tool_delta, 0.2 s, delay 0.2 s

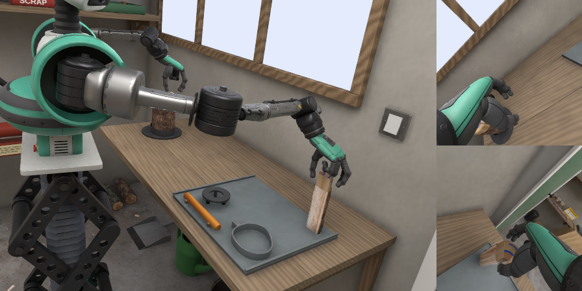R 368 450 927, 1 100 0, 87 -1 -50, 62, tips 15 8 125, 24 85 126, 6 85 125, -10 40 66, -21 39 60. L -143 348 1401, 0 100 0, -86 0 -52, 43, tips 15 -18 124, 23 -76 125, 6 -76 126, -10 -40 66, -22 -39 59. Base. Camera 643, 4 38 92, 99 -11 0

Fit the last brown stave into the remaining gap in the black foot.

R500500500500500500470t500516500i500484500m500485500r500500500l501500500 L500500500m500501500r500500499l500500500 B500500500
